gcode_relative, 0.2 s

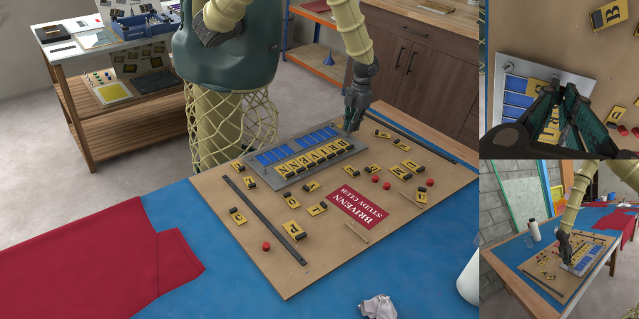R 637 -94 79, 3 -9 -100, 96 -29 5, 11. Base. Camera 1056 -1213 845, -50 58 -64, 76 65 0

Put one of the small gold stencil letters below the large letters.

G91 G1 X-34.2 Y-3.9 Z-1.9 A-0.6 B0.0 C-0.1 S0.0
